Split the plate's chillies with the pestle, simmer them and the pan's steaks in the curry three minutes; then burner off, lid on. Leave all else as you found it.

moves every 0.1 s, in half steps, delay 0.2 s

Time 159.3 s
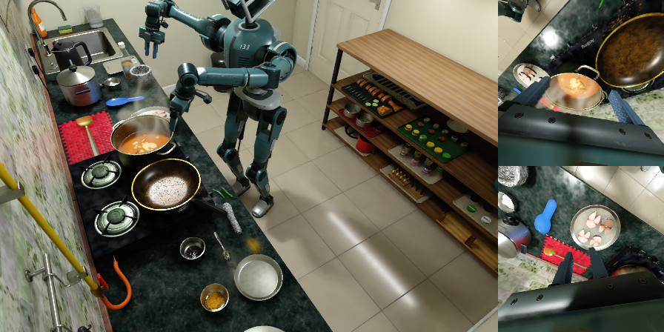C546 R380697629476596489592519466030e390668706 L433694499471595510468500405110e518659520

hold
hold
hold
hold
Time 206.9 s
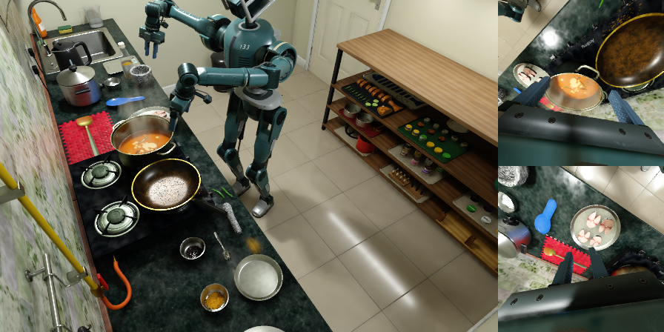C546 R380697629476596489592519466030e390668706 L433694499471595510468500405110e518659520

hold
hold
hold
hold
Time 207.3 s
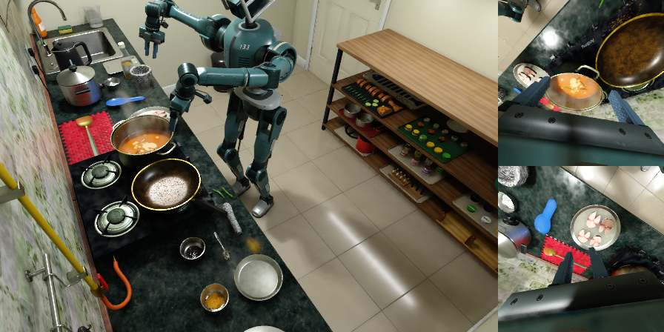C546 R380697629476596489592519466030e390668706 L433694499471595510468500405110e518659520

hold
hold
hold
hold
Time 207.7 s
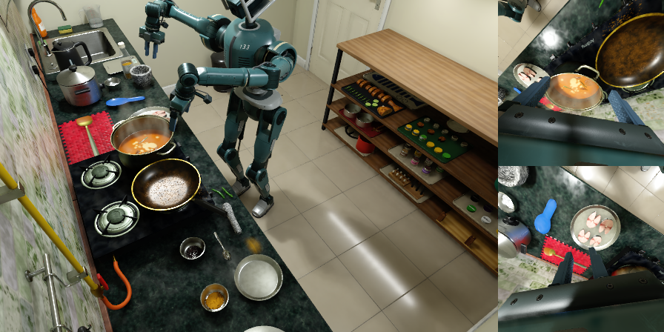C546 R380697629476596489592519466030e390668706 L433694499471595510468500405110e518659520

hold
hold
hold
hold
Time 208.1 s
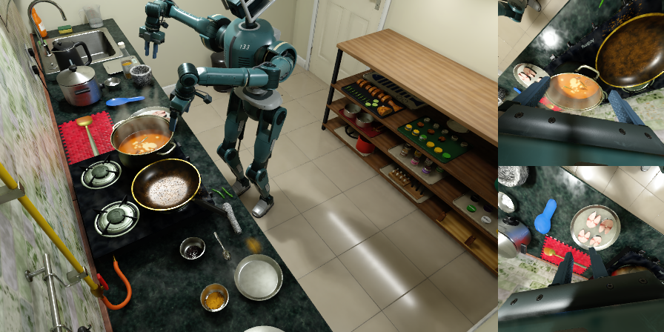C546 R380697629476596489592519466030e390668706 L433694499471595510468500405110e518659520

hold
hold
hold
hold
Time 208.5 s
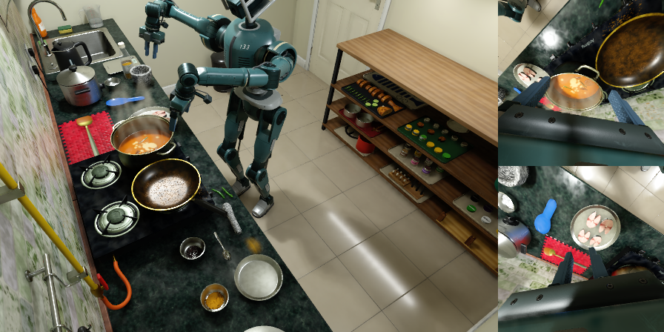C546 R380697629476596489592519466030e390668706 L433694499471595510468500405110e518659520

hold
hold
hold
hold
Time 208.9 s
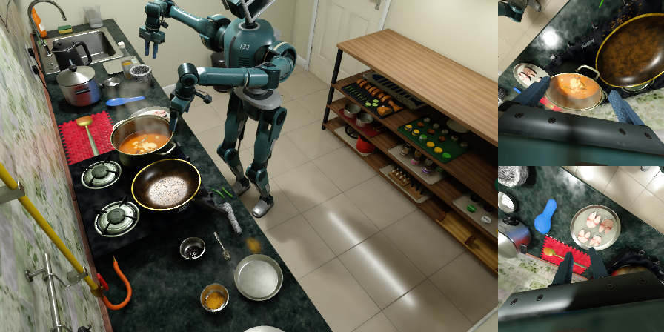C546 R380697629476596489592519466030e390668706 L433694499471595510468500405110e518659520

hold
hold
hold
hold
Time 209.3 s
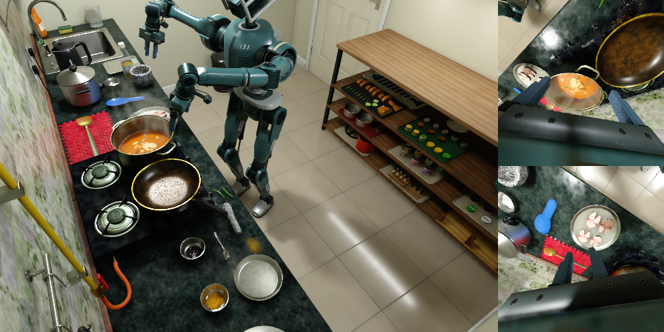C546 R380697629476596489592519466030e390668706 L433694499471595510468500405110e518659520

hold
hold
hold
hold
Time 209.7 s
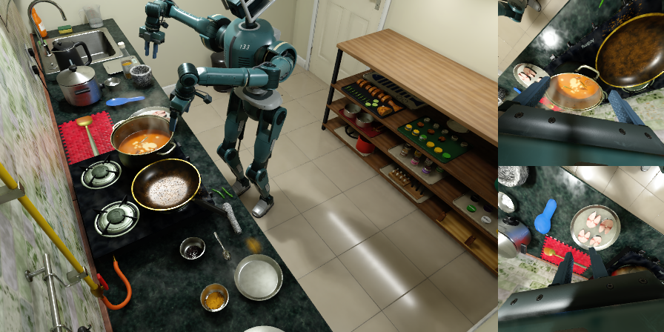C546 R380697629476596489592519466030e390668706 L433694499471595510468500405110e518659520

hold
hold
hold
hold
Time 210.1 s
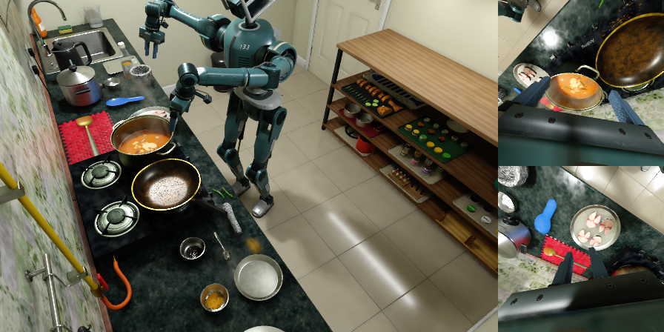C546 R380697629476596489592519466030e390668706 L433694499471595510468500405110e518659520

hold
hold
hold
hold
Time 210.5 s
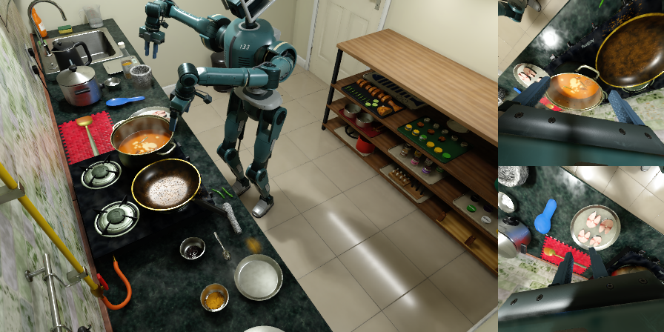C546 R380697629476596489592519466030e390668706 L433694499471595510468500405110e518659520

hold
hold
hold
hold
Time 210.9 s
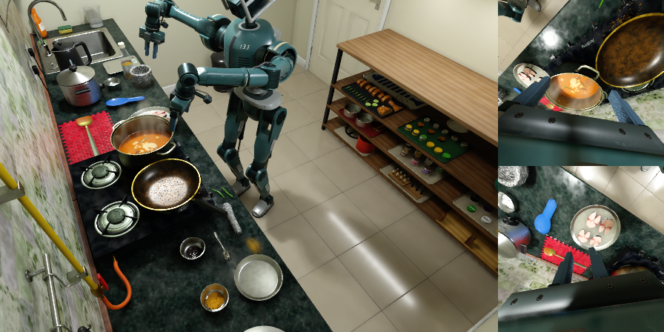C546 R380697629476596489592519466030e390668706 L433694499471595510468500405110e518659520

hold
hold
hold
hold
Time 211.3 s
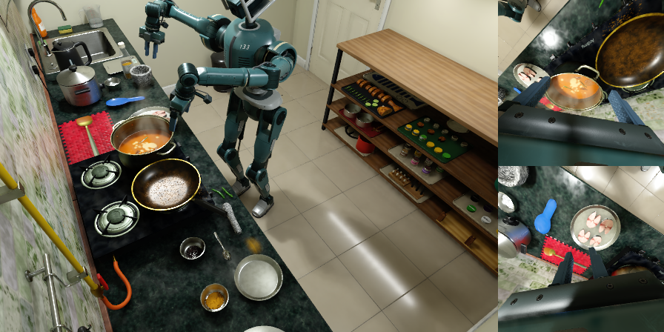C546 R380697629476596489592519466030e390668706 L433694499471595510468500405110e518659520

hold
hold
hold
hold
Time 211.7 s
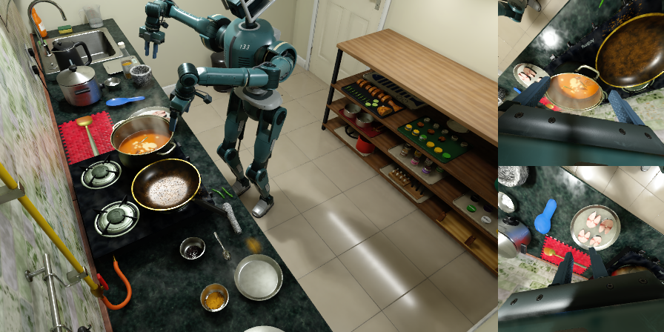C546 R380697629476596489592519466030e390668706 L433694499471595510468500405110e518659520

hold
hold
hold
hold
